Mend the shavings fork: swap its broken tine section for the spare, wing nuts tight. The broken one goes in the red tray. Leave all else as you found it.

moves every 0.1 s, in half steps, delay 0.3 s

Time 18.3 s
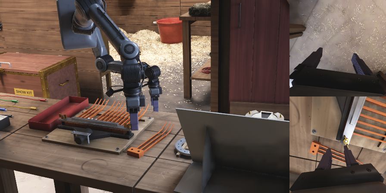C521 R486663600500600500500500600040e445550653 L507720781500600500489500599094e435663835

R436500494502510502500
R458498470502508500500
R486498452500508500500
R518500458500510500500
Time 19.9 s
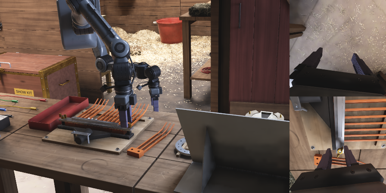C521 R474663604501600500529500596040e435545653 L507720782500600500489500599094e435663835

R536498462498508500500
R550498474498510500500
R556498488498510500500
R544500516500510500500
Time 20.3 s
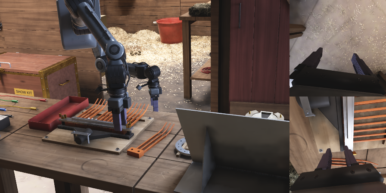C521 R474663595500600500535500594040e438550651 L507720782500600500489500599094e435663835

R524502542500510500500
R494500548500510498500e478470508
R468500544500510498500
R450500534502508500500
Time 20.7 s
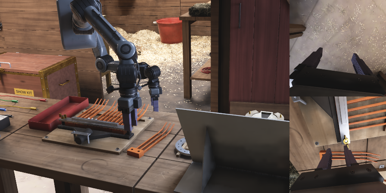C521 R483662597499600500543501591040e441553651 L507720781500600500489500599094e435663835

R440502520502508502500
R450500488500510500500
R468498462500510500500
R498498454500508500500
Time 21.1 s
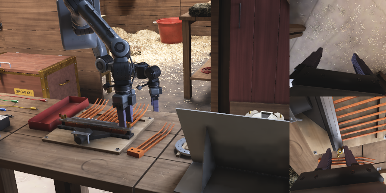C521 R474662605500600500549500587040e433546653 L507720782500600500489500599094e435663835

R526498456500510500500
R546498464500510500500
R552498476498510500500
R546500508498510500500
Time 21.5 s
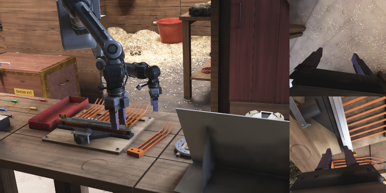C521 R472662597500600501555499584040e434550651 L507720782500600500489500599094e435663835

R532500536500508500500
R504500548500508500500
R478500548500510500500e468466508
R456502540502510500500e462464510
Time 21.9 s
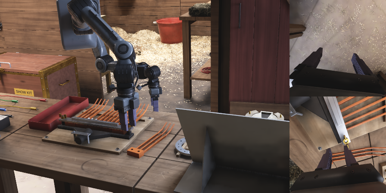C521 R481662597500600500561500579040e439553650 L507720781500600500489500599094e435663835

R446502530502508500500
R482500512
R524498496500502500500
R536500494
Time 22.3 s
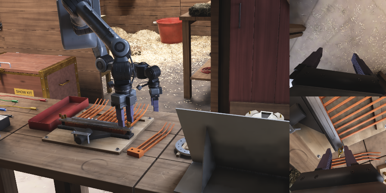C521 R474662606500600500566500575040e431546652 L507720782500600500489500599094e435663835

R526502496
R510502498
hold
hold
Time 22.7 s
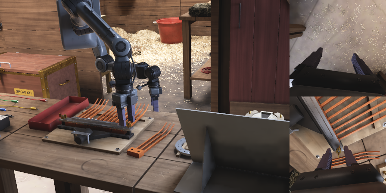C521 R479662605500600500567500574040e434549651 L508720782500600500489500599094e435663835

hold
R502500500500500500460
hold
R500500500
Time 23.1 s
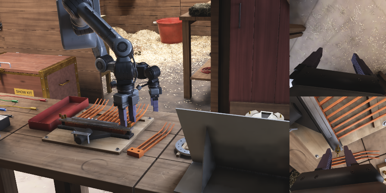C521 R479662605500600500567500574040e434549651 L507720782500600500489500599094e435663835

hold
hold
hold
hold
hold
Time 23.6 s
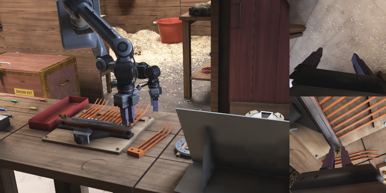C521 R480662605500600500567500574009e434549651 L507720782500600500489500599094e435663835

R500500500500482500500
R500498500500450500500
R500498500500428500500
R500498500500422500500
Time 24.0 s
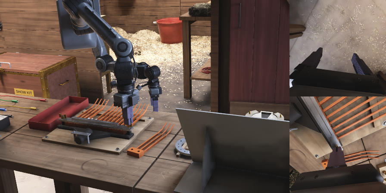C521 R480662605500600500565500576003e435549651 L507720782500600500489500599094e435663835

R500496500500422500500e524480514
R500498500500424500500
R500496500500442500500
R500494500500472500500
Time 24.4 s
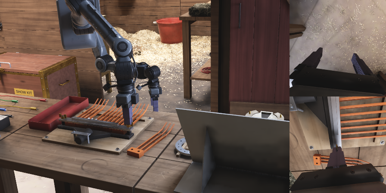C521 R480662605500600500517500598003e439545654 L507720782500600500489500599094e435663835

R500486500
R500480500
R500480500
hold
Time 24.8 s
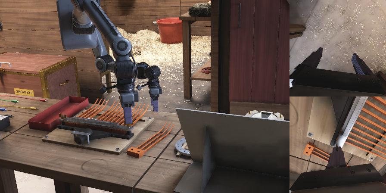C521 R479661605500600500483500598003e441543655 L507720782500600500489500599094e435663835

hold
hold
hold
R484498484500510500500
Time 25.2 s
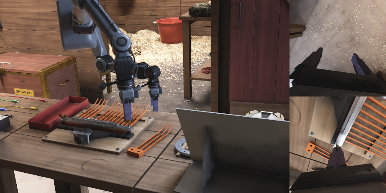C521 R480657605500600500483500599003e441541656 L507720782500600500489500599094e435663835

R464498466500520500500
R444498448500528500500
R434506438500532500500
R446534448500528500500
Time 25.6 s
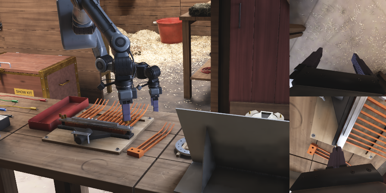C521 R476657601500600500491500600003e439542655 L507720782500600500489500599094e435663835

R464560464498520500500
R482564484498510500500
R494552496
R500534500
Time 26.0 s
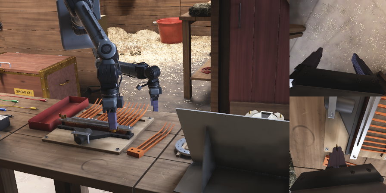C521 R464664590500600500511500599003e435551651 L507720781500600500489500599094e435663835

R500522500
hold
R500504500
hold
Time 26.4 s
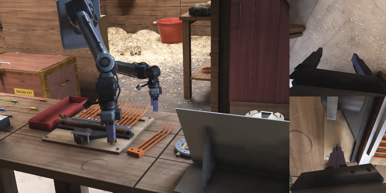C521 R463673590500600500512500599003e435557648 L507720782500600500489500599094e435663835

hold
R500504500500500500529
hold
hold
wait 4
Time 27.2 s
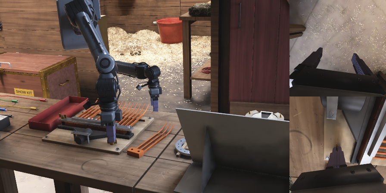C521 R463673590500600500512500599013e435557648 L507720782500600500489500599094e435663835

hold
R500490500
R500476500
R498456500e502464512
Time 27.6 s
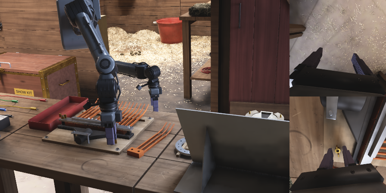C521 R463673590500600500512500599032e435557648 L507720782500600500489500599094e435663835

R496436504500502500500
R478432518500504500500
R450446542502508500500
R428466562502510500500
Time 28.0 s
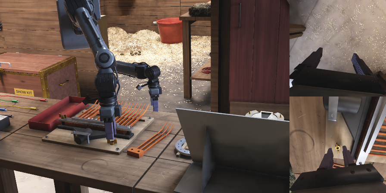C521 R463664590500600499513501599032e435550651 L507720782500600500489500599094e435663835

R418486570500512500500
R414498572500512500500
R414502572502512500500
R416500572502512500500
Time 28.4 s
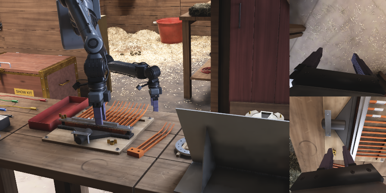C521 R449656602500600499520501598032e423536658 L507720782500600500489500599094e435663835

R416500572500512500500e458464538
R416500572500512502500
R416500572502514500500
R422500566502512500500e468474536
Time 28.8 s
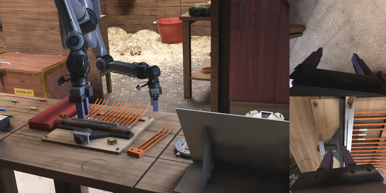C521 R430656618501600499529501596032e411527666 L507720782500600500489500599094e435663835

R430500556502510502500e522470526
R446500544500508500500e550474512
R466498528e538486506
R482500514500502500500e518494502
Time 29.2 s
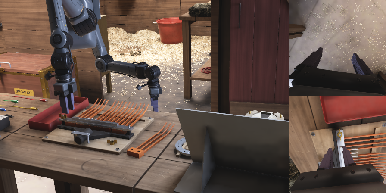C521 R412656633500600500538500592032e408520674 L507720782500600500489500599094e435663835

hold
hold
R502500500
hold
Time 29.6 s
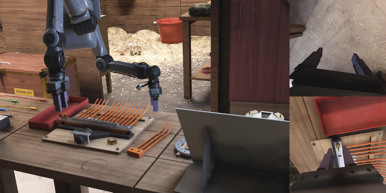C521 R407656637500600500540500592032e413518675 L507720782500600500489500599094e435663835

hold
hold
R500516500500502500486e516512484
R502534502e528522470
R502534502500502500500e518524472
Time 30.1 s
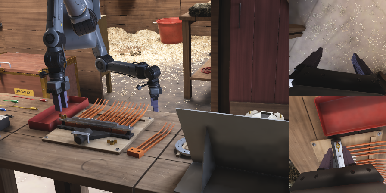C521 R408656637500600500540500592032e413518675 L507720782500600500489500599094e435663835

R500526500
R498514500
hold
R500500500
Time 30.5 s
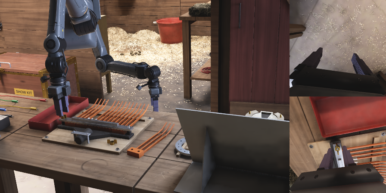C521 R408663638500600500541500591032e416523669 L507720782500600500489500599094e435663835

hold
R500500500500500500472
hold
hold
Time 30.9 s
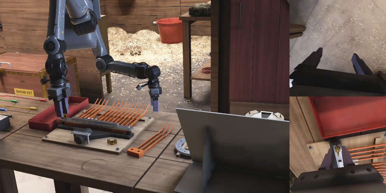C521 R408663638500600500541500591018e416523669 L507720782500600500489500599094e435663835

R500500500500494500500
R500500500500466500500
R500500500500438500500
R500500500500426500500
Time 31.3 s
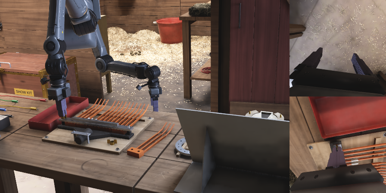C521 R408663638500600500540500592003e416523669 L507720782500600500489500599094e435663835

R500500500500428500500
R500500500500454502500
hold
hold
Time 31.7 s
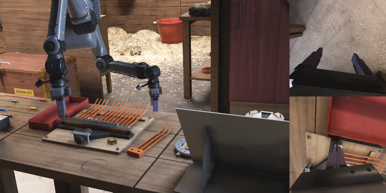C521 R408663638500600500490500599003e421524668 L507720782500600500489500599094e435663835

R500500500500500500537
hold
hold
hold
hold
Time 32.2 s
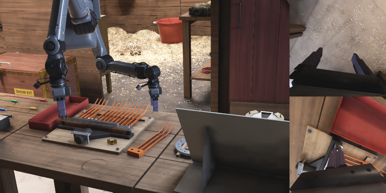C521 R408663638500600500483500598003e422524668 L507720782500600500489500599094e435663835

hold
R496500498
R478500486500504500500
R460500470500508500500
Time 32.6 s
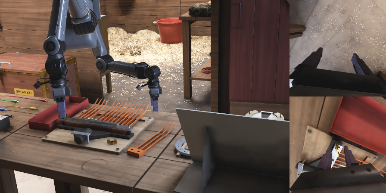C521 R408663638500600500483500598040e422524668 L507720782500600500489500599094e435663835

R470498456500510500500
R496498450500510500500
R528500464500510500500
R550498480500510502500
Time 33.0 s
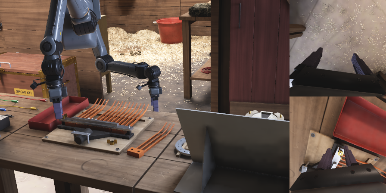C521 R402663633500600500487500599040e419526666 L507720782500600500489500599094e435663835

R558498498500508500500
R558500514498508498500
R532500536498510500500
R504500548500510500500
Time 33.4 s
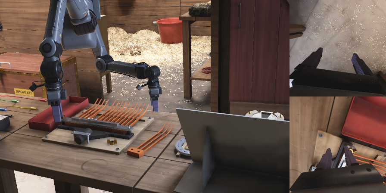C521 R408663627499600501494499600040e421526665 L507720782500600500489500599094e435663835

R474500540502510500500
R452500526502510500500
R440500508500510500500
R438500494500510500500
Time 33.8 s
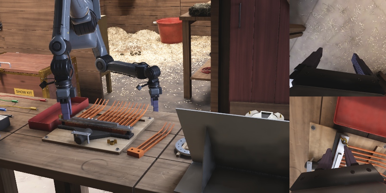C521 R413663634500600500501500600040e421524668 L507720781500600500489500599094e435663835

R458500470500508500500
R486500452500508500500
R518498456500510500500
R542498470500510502500e520504494
